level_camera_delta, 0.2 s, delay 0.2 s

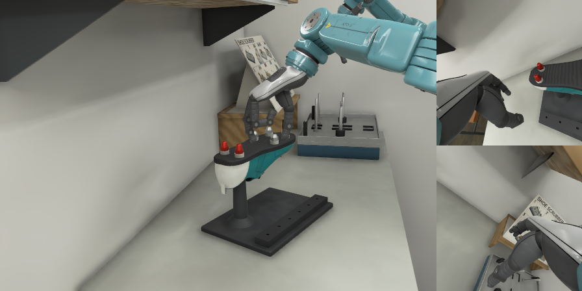R 335 117 1321, 0 100 0, -88 0 48, 96, tips 15 -12 123, 21 106 124, 4 106 125. L 92 213 793, 0 100 0, 98 1 18, 33, tips 15 -14 124, 15 -80 125, 6 -44 74. Base. Camera 470, -1 28 96, 100 5 0

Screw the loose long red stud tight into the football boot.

R500500500 L540498453500538500536t500526499i500475499m500500499 B500500500
